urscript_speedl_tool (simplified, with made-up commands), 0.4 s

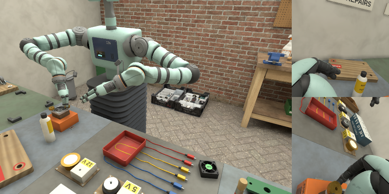R -379 444 754, -1 100 1, 41 2 -91, 9, tips 14 24 104, 12 55 105, 6 36 55. L -213 326 649, -71 58 41, 50 0 87, 81, tips 13 10 103, 18 -89 104, 3 -89 105. Base. Camera 544, 1 45 89, 100 -3 0

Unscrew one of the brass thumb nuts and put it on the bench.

right: speedl(in_tool([0.000, 0.002, 0.000, 0.00, -0.01, -1.96]), a=5)
right: rq_move(255)
right: set_thumb([0.000, 0.000, 0.000])
right: set_index([0.000, 0.000, 0.000])
right: set_middle([0.000, 0.003, -0.001])
left: speedl(in_tool([0.000, 0.000, 0.000, 0.00, 0.00, 0.00]), a=5)
left: rq_move(0)
left: set_thumb([0.000, 0.000, 0.000])
left: set_index([0.000, 0.000, 0.000])
left: set_middle([0.000, 0.000, 0.000])
set_base([0.000, 0.000, 0.000])
